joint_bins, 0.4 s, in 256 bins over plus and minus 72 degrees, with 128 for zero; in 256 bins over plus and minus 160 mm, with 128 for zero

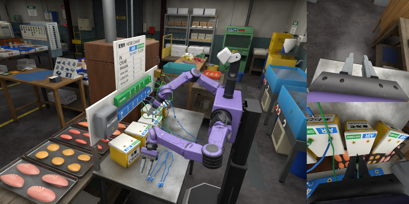R joints 119 -2 71 78 76 71 -130, 560 139 270, 49 20 -85, -23 97 10, 12. L joints 113 93 60 115 -87 -124 -25, 404 568 156, 0 64 -77, 100 0 0, 28. Torso joints 795. Base. Camera 104 1255 929, 32 -84 -43, -93 -37 3

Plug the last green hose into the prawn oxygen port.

125 127 122 130 117 119 134 1 128 128 128 128 128 128 128 75 128 128 128 128
